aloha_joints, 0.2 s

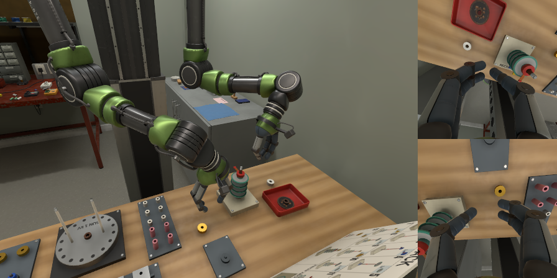R joints -36 12 72 36 -63 114, 444 118 97, 0 0 -100, 2 -100 0, 37, tips 0 -28 145, 12 26 146, -12 26 146. L joints 33 -7 106 40 -109 80, 377 336 163, 0 0 -100, 24 -97 0, 7, tips 0 12 145, 12 -11 147, -12 -11 147. Torso joints 830. Base. Camera 821 -75 561, -78 37 -51, 41 91 3
[0.581, -0.130, 1.843, 0.691, -1.895, 1.398, 0.05, 0.000, 0.012, 0.145, 0.012, -0.011, 0.147, -0.012, -0.011, 0.147, -0.635, 0.207, 1.261, 0.628, -1.105, 1.998, 0.29, 0.000, -0.028, 0.145, 0.012, 0.026, 0.146, -0.012, 0.026, 0.146, 0.830, 0.000, 0.000, 0.000]

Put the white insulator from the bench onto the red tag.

[0.577, -0.126, 1.846, 0.699, -1.904, 1.406, 0.00, 0.000, 0.008, 0.145, 0.012, -0.006, 0.147, -0.012, -0.006, 0.147, -0.633, 0.207, 1.258, 0.628, -1.101, 1.994, 0.29, 0.000, -0.027, 0.145, 0.012, 0.026, 0.146, -0.012, 0.026, 0.146, 0.830, 0.000, 0.000, 0.000]
